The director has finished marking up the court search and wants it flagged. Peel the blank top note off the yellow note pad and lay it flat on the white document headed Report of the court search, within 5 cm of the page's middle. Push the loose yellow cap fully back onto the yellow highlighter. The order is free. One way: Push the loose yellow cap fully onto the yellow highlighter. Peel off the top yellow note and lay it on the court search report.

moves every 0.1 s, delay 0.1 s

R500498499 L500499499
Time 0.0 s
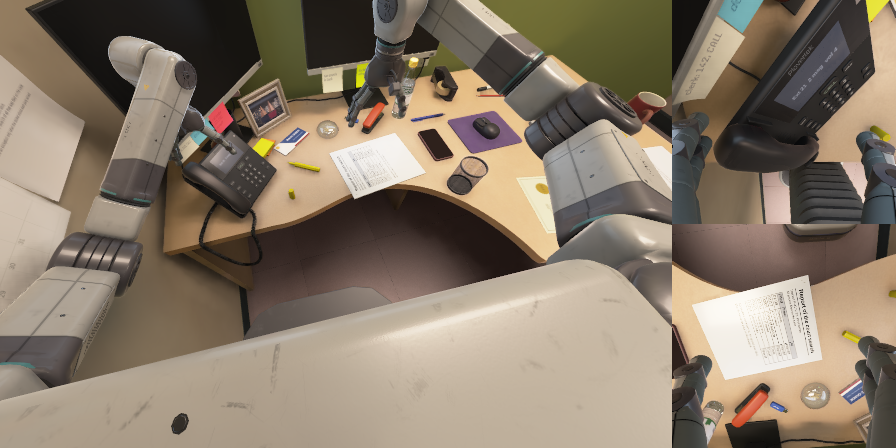C563 R527602387500600500403500476126t500425646i512574647m488574647e596561325 L406621366500600500597500524126t500575645i512426647m488426647e397597276 E487559

hold
hold
hold
R500499498 L500498498
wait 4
R498499499 L500498499t500499500i500501500m500501500
R493502500500496500500t500506500i500494500m500494500 L501494500502500500500t500494500i500506500m500506500
R486506501500492500500t500512500i500489500m500489500 L504490501504500501500t500488500i500512500m500512500e495496500
R478510502500489500500i500489500m500489500 L507489500505500501500t500488500i500512500m500512500e492495499
R473513503501487500500t500510499i500490499m500490499 L510490499505501501500t500490500i500511500m500511500e493496498
R471514503501485500500t500507500i500489500m500489500 L516491497505502501500t500493500i500511500m500511500e493496498
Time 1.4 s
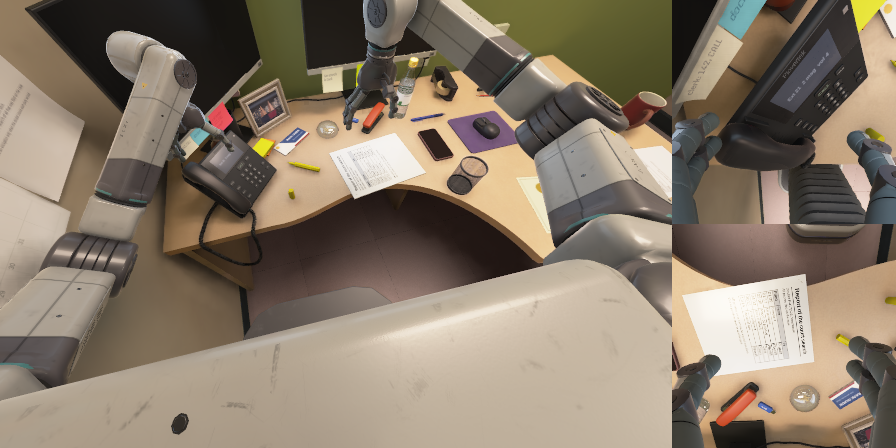C563 R520606388500600499407500464109t500436646i512562647m488562647e589562328 L409617367499600505597500524108t500563646i512438647m488438647e394595275 E487559

R471515503500484500500t500506500i500489500m500489500 L521492495505503501500t500495500i500511500m500511500e493496498
R470516504500484500500t500505500i500488500m500488500 L525496493503504501500t500495500i500511500m500511500e493495499
R469516504500484500500t500506500i500489499m500489499 L527500491502505501500t500494500i500511500m500511500e494494500
R469515504501484500500t500507500i500489494m500489494 L529503490501505500500t500493500i500511500m500511500e493492501
R470514503501484500500t500508500i500488489m500488489 L526504489500504500500t500492500i500511500m500511500e491488502
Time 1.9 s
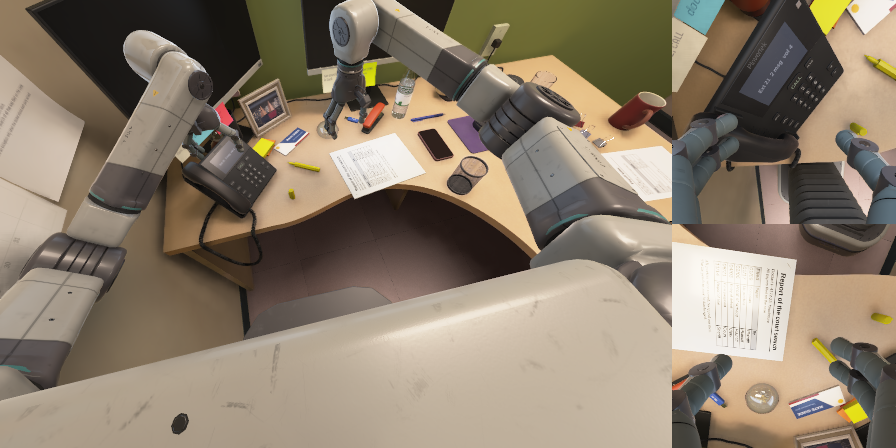C563 R503616390500600499421500438083t500446646i512546646m488546646e574564331 L422616364497599512599501516083t500554646i512454647m488454647e390593274 E487559

R468514502501484500500t500509499i500487485m500487485 L522504488500504500500t500491500i500512500m500512500e490485503
R464514501501484500500t500509495i500489489m500489489 L518504487500505500500t500491500i500512500m500512500e491485504
R495497496500500499500t500509492i500490494m500490494 L495499497500500499500t500491500i500512500m500512500
R509490495t500509489i500491498m500491498 L496501495t500491500i500512500m500512500
R505493497501504500500t500512488i500494500m500494500 Lt500489500i500506500m500506500
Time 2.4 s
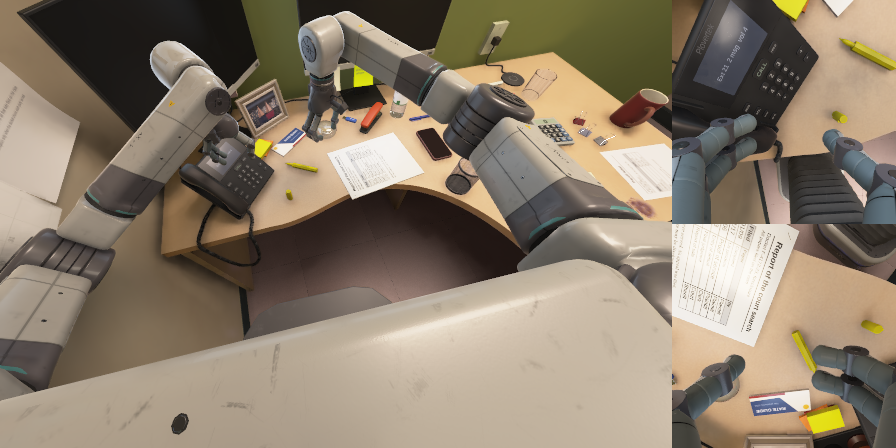C563 R494620391501600499432500427051t500460640i512528631m488528631e565565331 L429618361497599511599501511053t500541646i512471647m488471647e386591273 E487559

Rt500510491i500496500m500496500 L492501497t500488500i500505500m500505500
R498497498t500508495 L492501497t500487500
R498497497t500506499 L496499497t500498499i500504499m500504499
R498497497t500505500 L497498497t500498499e509502505
R498497498t500500499i500498499m500498499 Lt500499499i500503499m500503499e511505504
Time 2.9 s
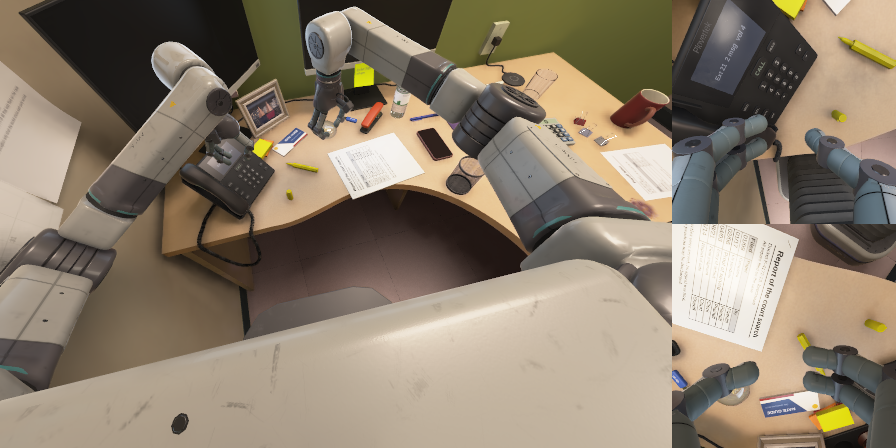C563 R494620390500600500432500427032t500473630i512523631m488523631e565565331 L430618361498599511599501511033t500528646i512478647m488478647e387592273 E487559

Rt500499499 L497500499e511507503
R500499500 L498501499500500500500i500501500m500501500e508506503
R501499499 L501500500
hold
hold
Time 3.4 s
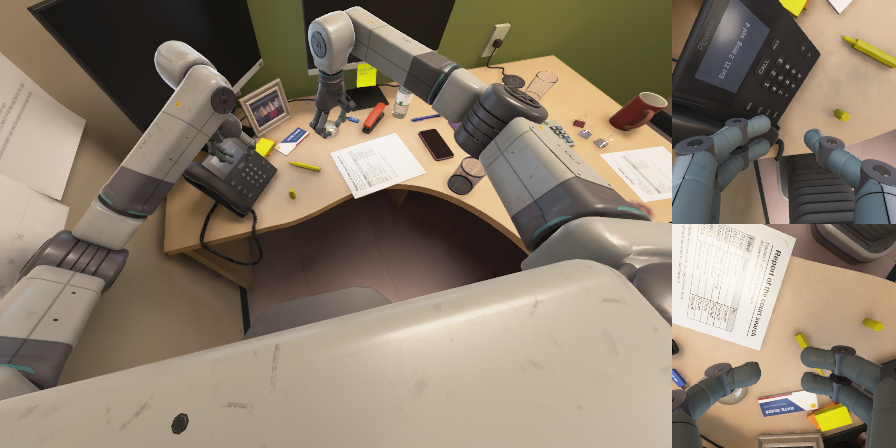C563 R496620391501600500431500427031t500473629i512521630m488521630e570565332 L432618362498599511599501511029t500527645i512480646m488480646e393594275 E487559

Rt500500501i500502501m500502501
Rt500503501 Lt500496499i500503499m500503499
L504500499t500499500i500498500m500498500
Rt500503500 L511502499500501500500t500497500i500501500m500501500e500493505
R496500499500498500500 L523505500499502500500t500499501i500496501m500496501e504491510
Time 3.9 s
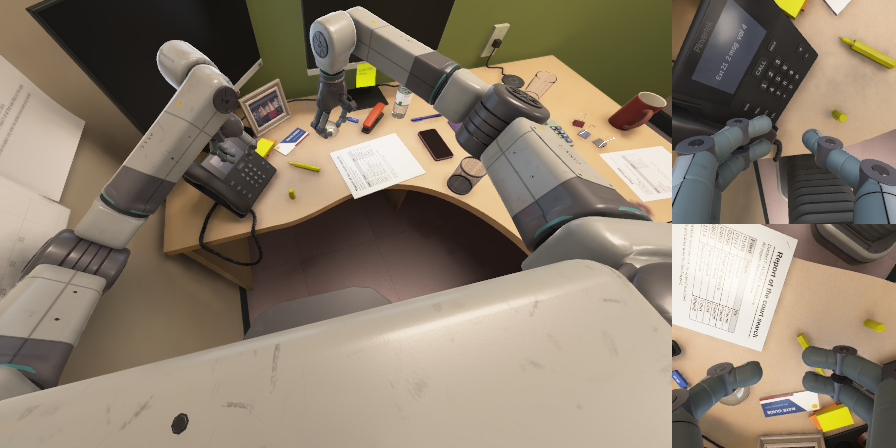C563 R496620391500600500431500427030t500475630i512522631m488522631e569565332 L433618362498599511599501511027t500525645i512481646m488481646e392593276 E487559

R490504501500495500500 L534507501499503501500e515496513
R482509502500491500500 L545510499499504501500e524502514
R476512503500487500500 L548509494499505500500e525504512
R470515503500484500500 L546507488498505500500
R466517504501483500500 L542505481498505500500
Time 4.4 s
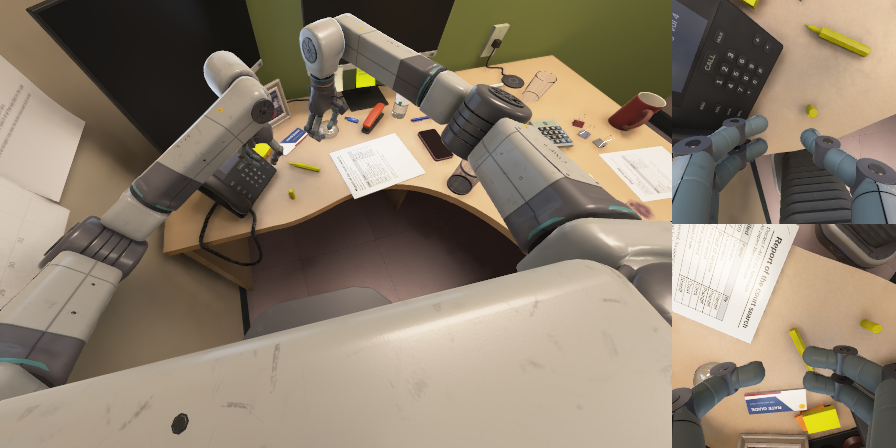C563 R487625393501600499444500417029t500476629i512523631m488523631e557566332 L454623361498600509600502504029t500524646i512478647m488478647e402594282 E487559

R466517504501483501500 L535502479499505500500
R468515503501483501500 L526501482499504500500e507502503
R473513503500485500500 L516500488e501497504
R479510502500489500500 Le499497502
R487506501501493501500
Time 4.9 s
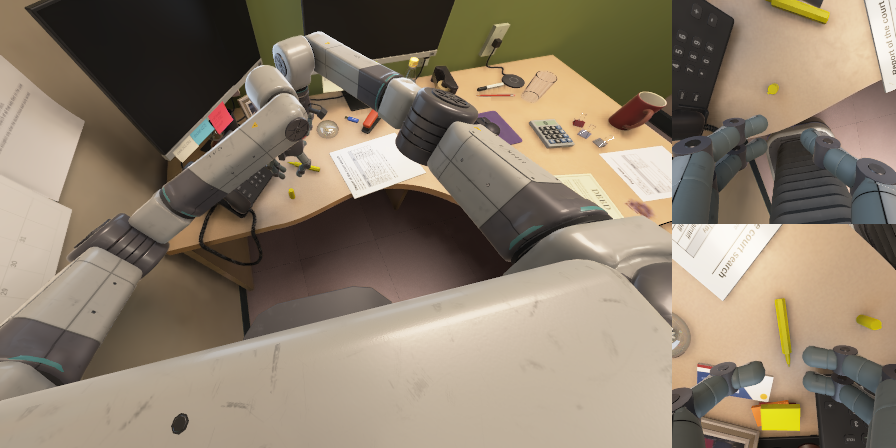C563 R471633395500600499470499405029t500476629i512523631m488523631e535564328 L468624354498600507600502498029t500524646i512478647m488478647e406594283 E487559

R495502499
hold
hold
hold
hold
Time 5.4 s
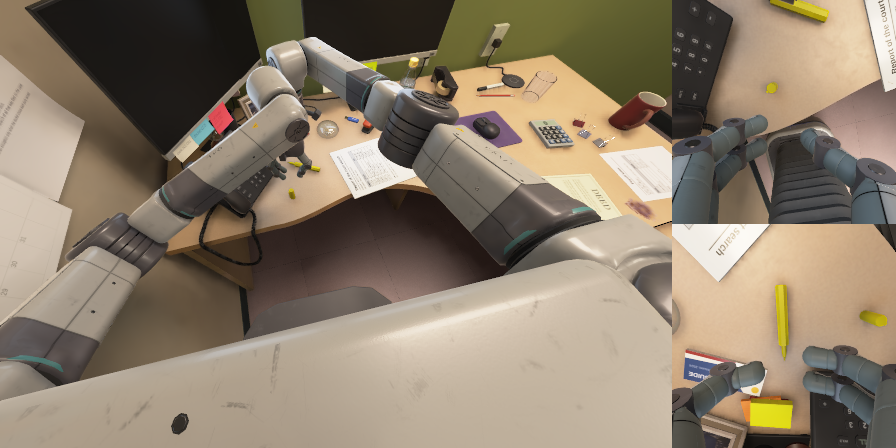C563 R468635396500600500474500403029t500476629i512523631m488523631e533565327 L468624354498600507600502498029t500524646i512478647m488478647e406594283 E487559

L500498498
R501497496
R502496495 L501498498
hold
hold
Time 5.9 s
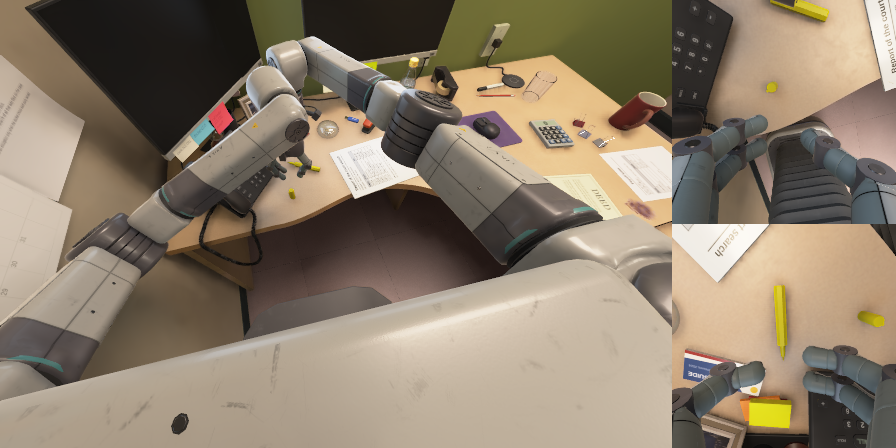C563 R469634395500600500474500403029t500476629i512523631m488523631e534565327 L468624353498600507600502498029t500524646i512478647m488478647e406594283 E487559

L500498499
hold
R500501498 L500501499e504506499
R501508498e494507500 L500508499e512523497
R501518498e497516504 L501517499e519538495
R501524499500500500500e500522506 L500524499499500500500e520544495
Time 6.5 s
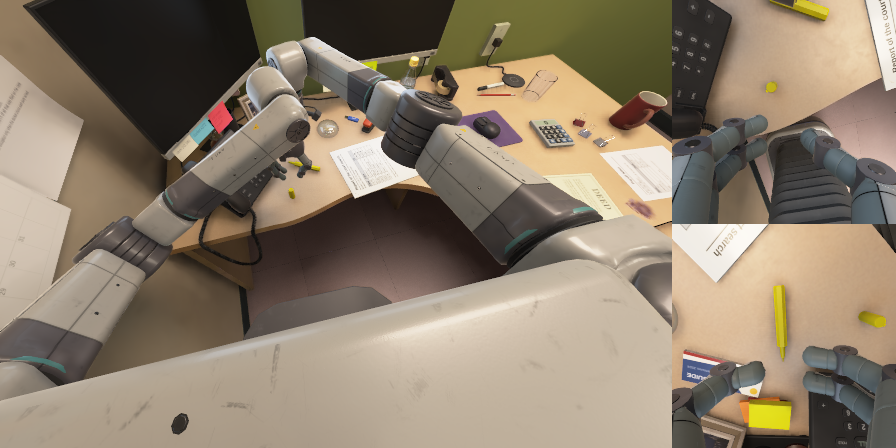C563 R469636394500600500474500403029t500476629i512523631m488523631e535566328 L469625353498600507600502498029t500524646i512477647m488478647e411601281 E487559

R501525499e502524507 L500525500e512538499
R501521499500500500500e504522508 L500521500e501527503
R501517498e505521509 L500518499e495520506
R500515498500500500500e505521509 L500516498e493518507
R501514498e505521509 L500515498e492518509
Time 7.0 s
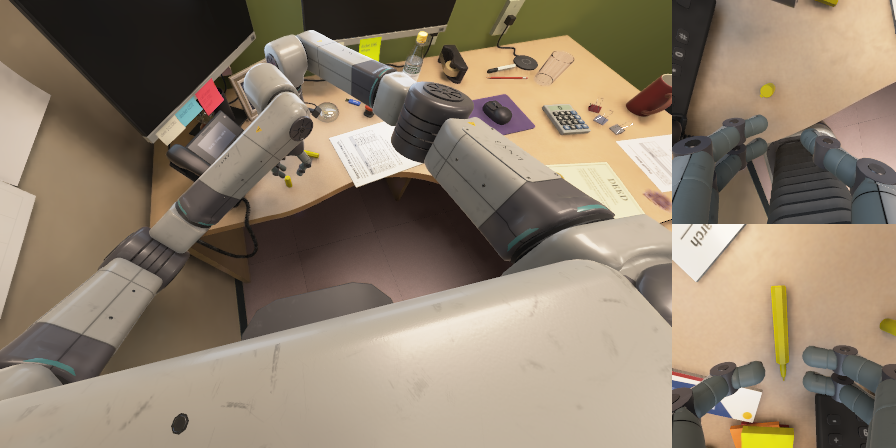C566 R470637389500600499474499403029t500476629i512523631m488523631e540566327 L470626347498600506600502498029t500524646i512477647m488477647e413604276 E487559

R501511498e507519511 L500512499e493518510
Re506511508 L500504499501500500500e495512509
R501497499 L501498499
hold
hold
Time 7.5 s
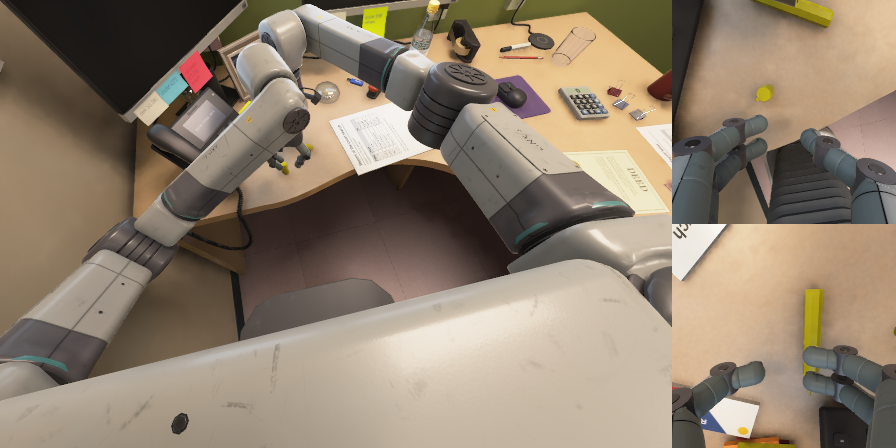C568 R472631384500600499474499403029t500476629i512523631m488523631e546562326 L471621343498600507600502498029t500524646i512477647m488477647e412601274 E487559

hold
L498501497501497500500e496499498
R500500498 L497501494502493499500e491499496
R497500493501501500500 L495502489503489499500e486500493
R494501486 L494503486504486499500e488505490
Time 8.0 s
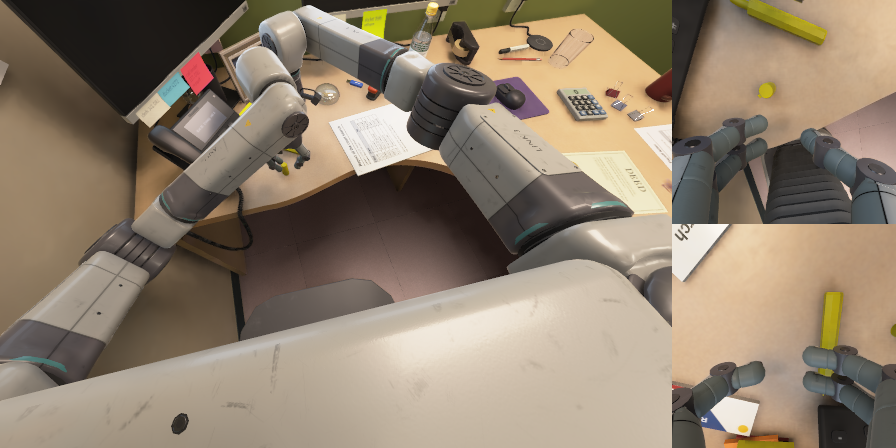C567 R471632384500600499474499403029t500476629i512523631m488523631e545563326 L470622342498600509600501505029t500524646i512477647m488477647e408601273 E487559

R490502479500502500500 L493502486505485499500e491509488
R488503475500502500500 L494502486505485499500e494510487
R489502478500502500500 L495502489504488500500
R492501484500502500500 L496501492502492500500
R496501490 L498500495501495500500
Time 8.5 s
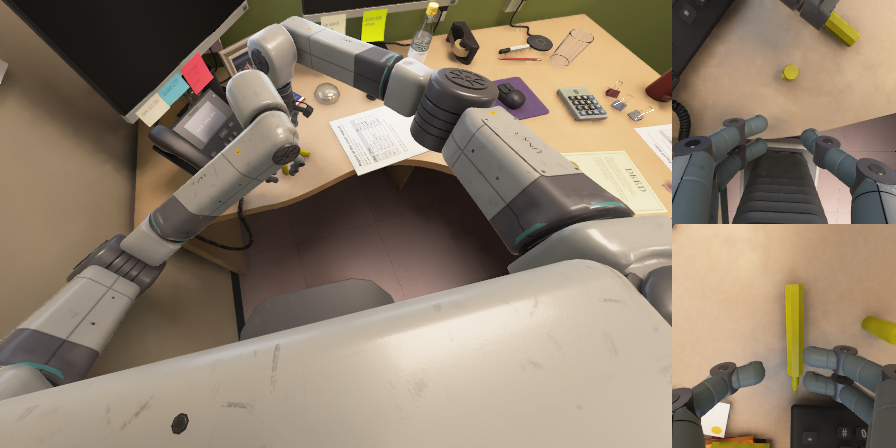C567 R466633374500600500471500404029t500476629i512523631m488523631e547565326 L467623335496599516596499529029t500524646i512477647m488477647e405606267 E487559

hold
hold
hold
hold
R501498500
hold
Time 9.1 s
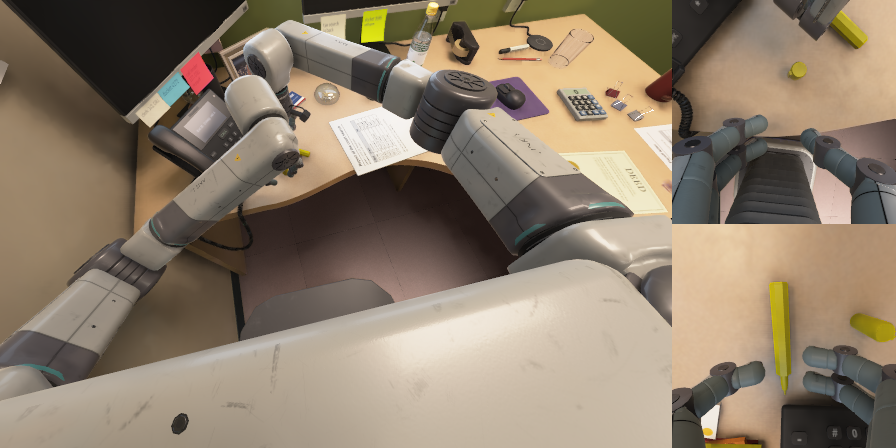C567 R465634373500600500470500405029t500476629i512523631m488523631e547565326 L467623335496599517595498532029t500524646i512477647m488477647e405606266 E487559

R500499500
hold
hold
hold
R501505498i500499500m500499500
R501513498t500504499i500496499m500496499
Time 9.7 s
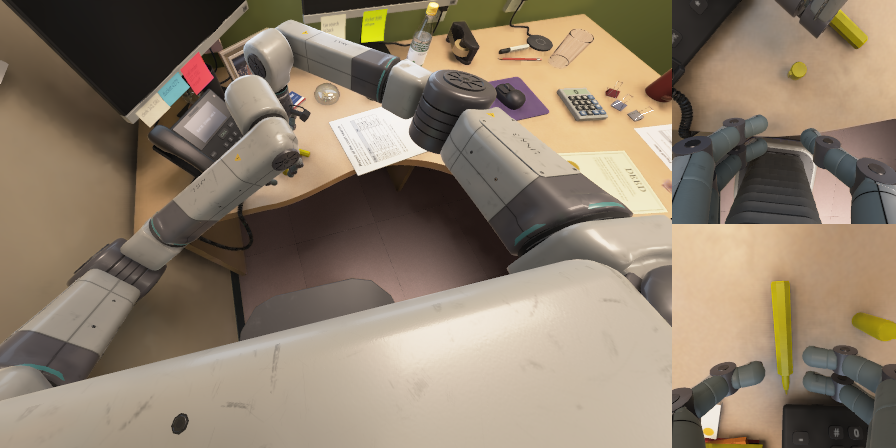C567 R465634373500600500470500405029t500476629i512523631m488523631e546566326 L467623335496599517595498532029t500524646i512477647m488477647e405606266 E487559

R501518498501500500500t500501500i500499500m500499500
R501517498t500504498i500496498m500496498
R501516498t500500501i500500501m500500501
R500513498i500500501m500500501
R500507498t500499501i500501501m500501501
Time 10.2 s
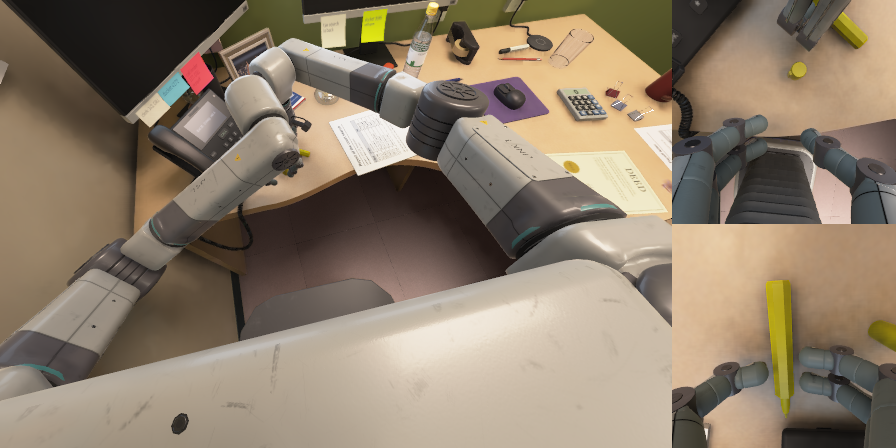C567 R465644373500600501470501405023t500479629i512520630m488520630e545570325 L467623335496599517595498532029t500524646i512477647m488477647e405606266 E487559

hold
hold
Rt500503500i500497500m500497500
Rt500505500i500495500m500495500
Rt500505500i500495500m500495500
Rt500504500i500495500m500495500
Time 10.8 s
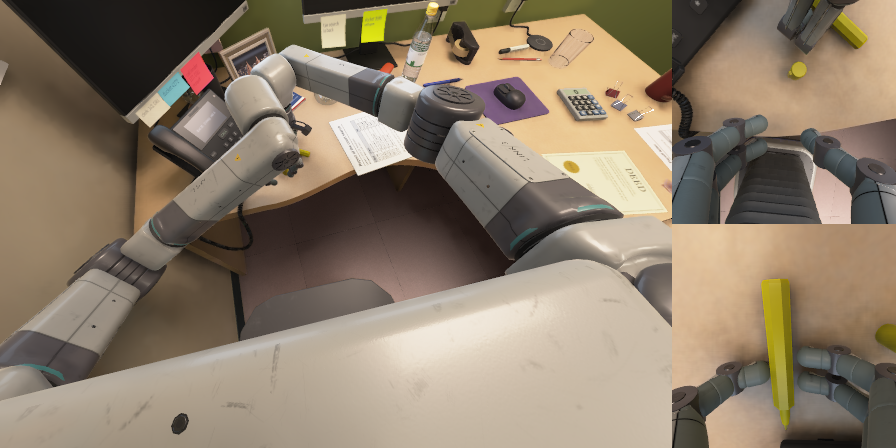C567 R465645373500600501470501405017t500482629i512517631m488517631e545570325 L467624335496599517595498532029t500524646i512477647m488477647e405606266 E487559

Rt500503500i500495500m500495500
Rt500498500i500499500m500499500
Rt500502498i500497498m500497498
Rt500506495i500495496m500495496
Rt500509495i500493496m500493496
R501498499
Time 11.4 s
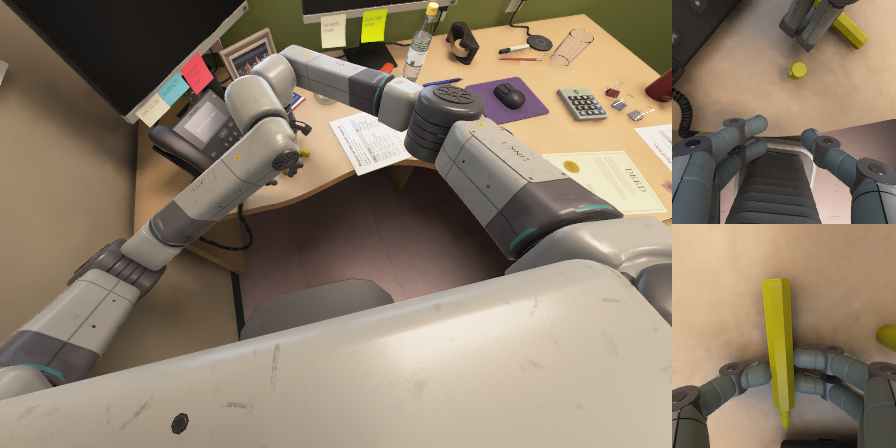C567 R465645373500600501470501405013t500484628i512514630m488514630e545570325 L467624335496599517595498532029t500524646i512477647m488477647e405606266 E487559

Rt500508496i500493497m500493497
hold
Rt500508496
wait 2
R501489499500500501500t500513493i500489495m500489495
R502479499501500503500t500515491i500487493m500487493
R505475498503500508500t500516491i500486493m500486493
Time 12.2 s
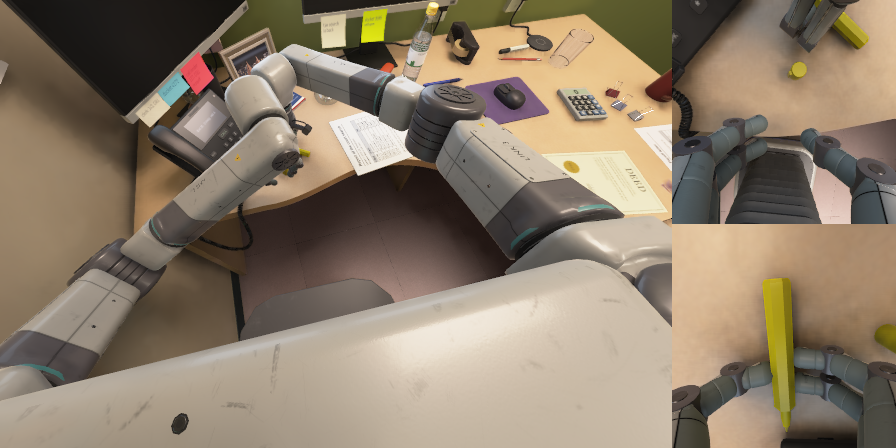C567 R466642373499600501470501405011t500485628i512513630m488513630e548568326 L467624335496599517595498532029t500524646i512477647m488477647e405606266 E487559

R509478496505500513500 L501499499
R512481495506499517500
R512483495507499518500
R511485495507499518500
R510487495507499518500
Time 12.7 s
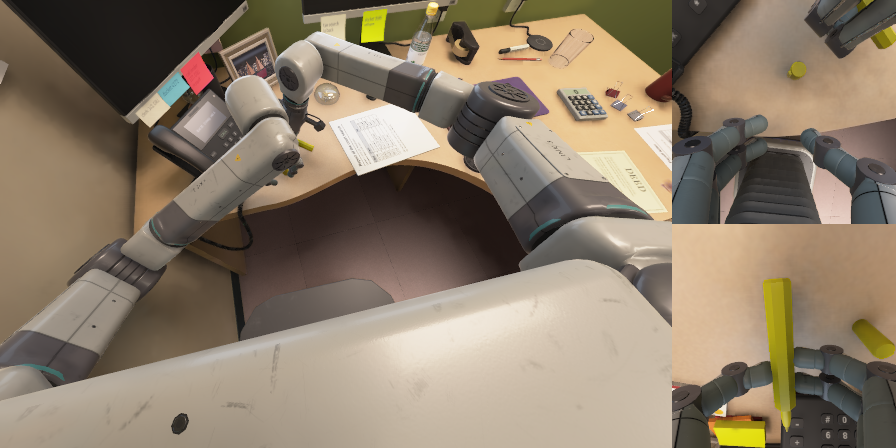C567 R469632371473596511470503405011t500485628i512513630m488513630e573570326 L467624335496599517595498532029t500524646i512477647m488477647e405606266 E487559

R512489496507499518500
R512491496507499518500 L499499500
R511494495506499518500 L499499507498498499500
R511495495506500518500 L498500517495495498500
R511496496507500518500 L496500527492492498500
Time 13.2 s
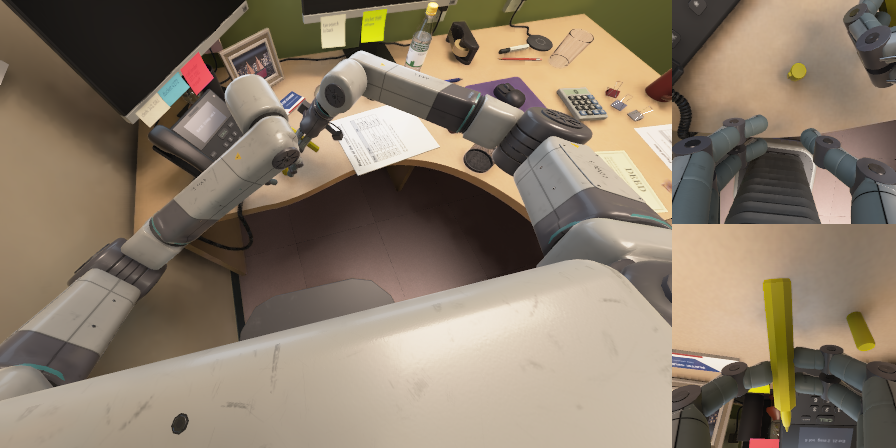C567 R475627370443579521471504405011t500485628i512513630m488513630e596577317 L466624337497599514594498534029t500524646i512477647m488477647e407605268 E487559

R511498496507499518500 L496501532491490497500
R511499495507499518500 L496500529492491497500
R510499495507499518500 L497500521494493498500
R508500495507499516500 L498499510497497499500
R507503496506499515500
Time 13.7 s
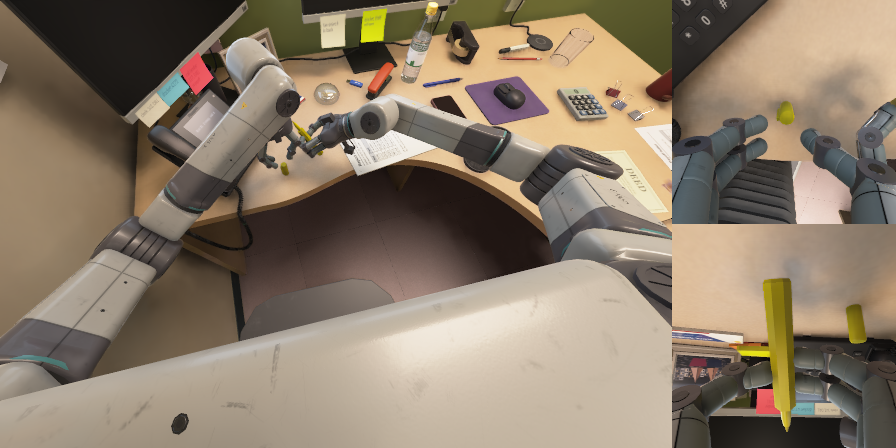C567 R480626368420553528470506405011t500485628i512513630m488513630e609586304 L465625351500600500588500548029t500524646i512477647m488477647e414601276 E487559

R503507497505500512500
R501509498504500508500
R499506499502500505500
hold
hold
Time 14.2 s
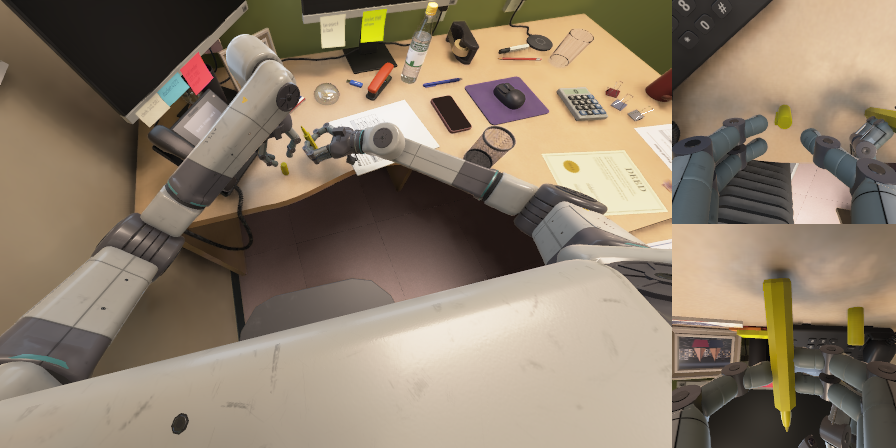C567 R482629368413538531469507405011t500485628i512513630m488513630e609597296 L464625351500600500588500547029t500524646i512477647m488477647e414601277 E487559

R499498498
hold
hold
hold
R498498498
Ri500485491m500486492
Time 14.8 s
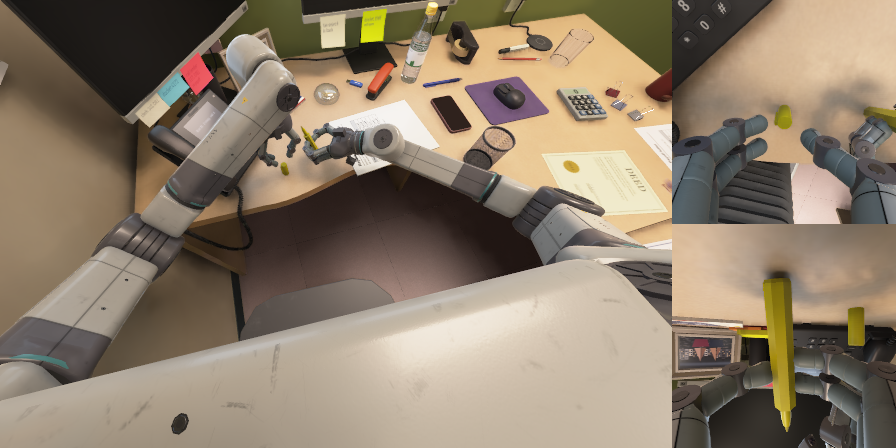C567 R481629368413538531469507405011t500485628i512513630m488513630e609597296 L464625351500600500588500547029t500524646i512477647m488477647e414601277 E487559

hold
hold
L499505499t500498500i500501500m500501500e497499500
L499512499501499500500t500493498i500505499m500505499e497501498
L499516499t500498500i500502500m500502500
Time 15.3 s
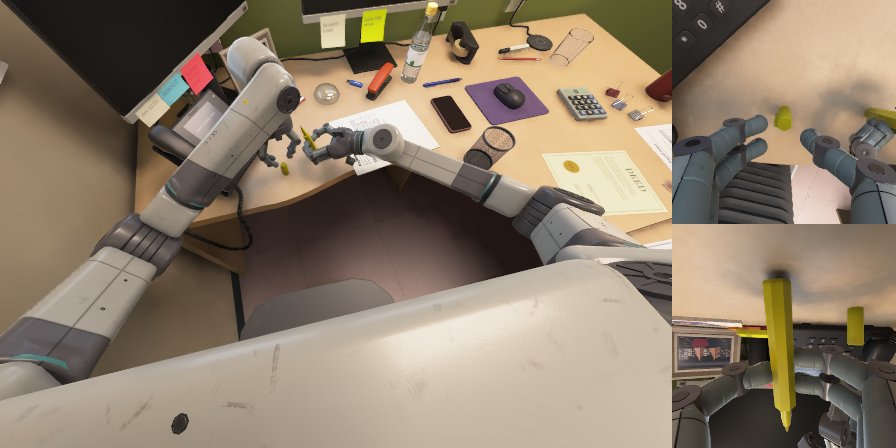C567 R481629368413538531469507405011t500485628i512513630m488513630e609597296 L464628351500600500588500548026t500522645i512479646m488479646e413601276 E487559

L499516499t500493498i500506499m500506499
L499515499t500502501i500499501m500499501
L499513499
L499507499
Li500499500m500499500
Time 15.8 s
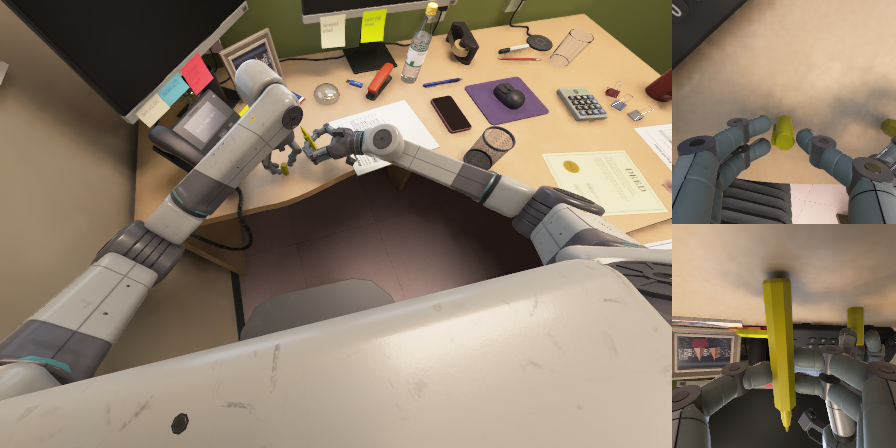C567 R481629368413538531469507405011t500485628i512513630m488513630e609597296 L464635352500600500588500548024t500521645i512480647m488480647e413603274 E487559

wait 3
Lt500497500i500503500m500503500
Lt500495500i500505500m500505500
Lt500495500i500505500m500505500
Lt500495500i500505500m500505500
Lt500495500i500505500m500505500
